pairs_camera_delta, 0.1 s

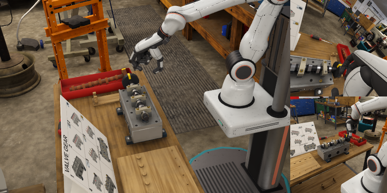R 10 -116 1519, 6 83 55, -95 -13 29, 30, tips 22 29 162, 24 99 157, 8 62 105, -14 57 94, -31 55 85. Base. Camera 958, -5 -83 -56

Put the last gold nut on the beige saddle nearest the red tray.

position x=-4 y=+6 z=-4 rotation rx=+1.1 ry=+9.5 rz=+6.4 grip=-8 thumb thumb_x=+1 thumb_y=+6 thumb_z=-8 index index_x=+1 index_y=-10 index_z=-1 middle middle_x=+0 middle_y=+0 middle_z=+0 ring ring_x=+0 ring_y=+0 ring_z=+0 little little_x=+0 little_y=+0 little_z=+0 | base forward=+0 left=+0 turn_left=+0.0
